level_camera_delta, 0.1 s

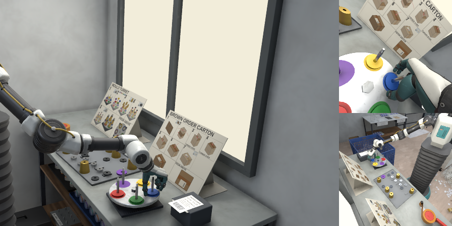R -16 759 1298, 0 100 0, 71 1 71, 59, tips 15 9 124, 23 82 126, 6 83 125, -10 41 63, -21 39 57. Base. Camera 827, 2 31 95, 100 -7 0

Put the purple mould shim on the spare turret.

R500500500500500500501t500501500i500501500m500501500r500499503l500500502 B500500500
